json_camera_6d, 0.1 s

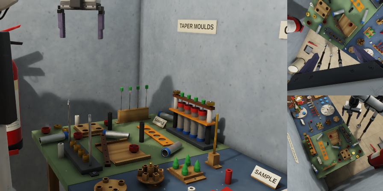R -190 -186 964, -3 97 23, 98 7 -16, 110. Base. Camera 1237, 3 -97 -23
{"arm": {"position": [-0.190, -0.186, 0.964], "rotation": [0.175, -0.219, 0.960, 0.984, 0.065, -0.164], "gripper": 0.110}, "base": [0.000, 0.000, 0.000]}

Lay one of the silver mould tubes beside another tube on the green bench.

{"arm": {"position": [-0.190, -0.186, 0.964], "rotation": [0.175, -0.219, 0.960, 0.984, 0.064, -0.165], "gripper": 0.110}, "base": [0.029, 0.021, -0.116]}
